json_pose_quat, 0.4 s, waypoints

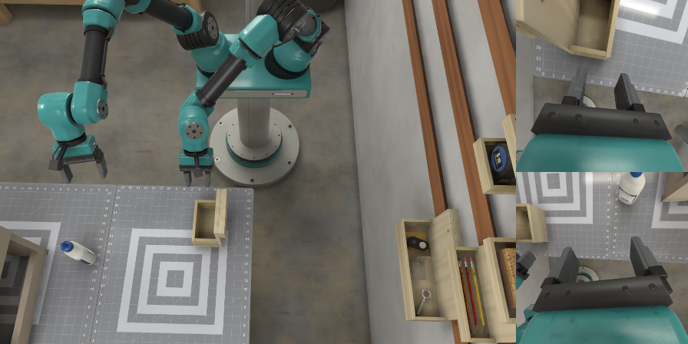R 693 -448 249, 54 8 -84, 15 -99 -1, 83. L 661 -165 117, 55 -1 -84, -2 -100 0, 47. Camera 1121 9 1253, -39 1 -92, 1 100 0
{"right": {"position": [0.693, -0.448, 0.249], "rotation": [0.024, -0.956, -0.069, -0.284], "gripper": 0.083}, "left": {"position": [0.661, -0.165, 0.117], "rotation": [0.001, 0.959, -0.011, 0.285], "gripper": 0.047}}

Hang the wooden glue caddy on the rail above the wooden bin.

{"left": {"position": [0.674, -0.189, 0.114], "rotation": [0.001, 0.959, -0.001, 0.282]}}
